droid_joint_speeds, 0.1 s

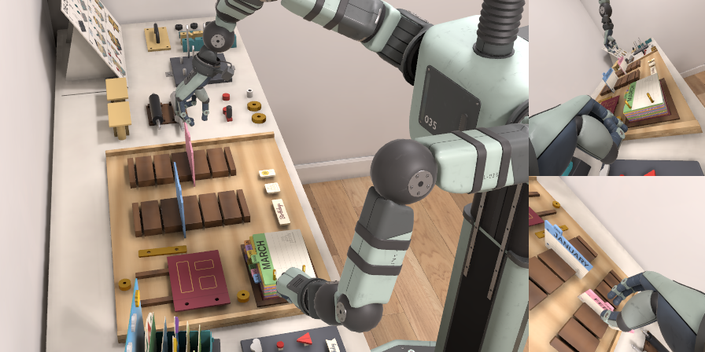R joints 121 20 -60 99 -54 1 -10, 403 -517 182, -18 12 -98, 94 -28 -20, 18, tips 12 24 105, 20 55 106, 5 55 105, -8 34 55. L joints 104 -7 -10 92 -65 -1 -56, 423 12 101, -21 -32 -92, -30 92 -25, 0, tips 18 -37 68, 14 -41 105, 5 -36 63, -8 -34 56. Torso joints 813. Base. Camera 905 812 1087, -36 -71 -60, -89 45 1

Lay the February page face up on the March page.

[0.05, 0.85, -0.03, -0.59, -0.23, 0.31, -0.39, 0.78, 0.000, 0.000, 0.000, 0.000, 0.000, 0.000, 0.000, 0.000, 0.000, 0.000, 0.000, 0.000, 0.00, 0.01, 0.00, -0.01, 0.00, -0.01, 0.00, 1.00, 0.000, 0.000, 0.000, 0.000, 0.000, 0.000, 0.000, 0.000, 0.000, 0.000, 0.000, 0.000, 0.000, 0.000, 0.000, 0.00]
